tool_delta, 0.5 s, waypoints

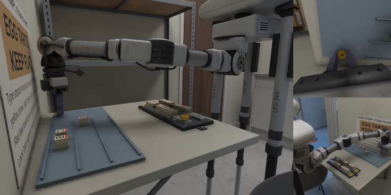R -320 163 607, 0 100 0, 66 0 -75, 27. Base. Camera 194, 0 20 98, 100 2 0

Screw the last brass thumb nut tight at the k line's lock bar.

R521524463500500463490 B500500500
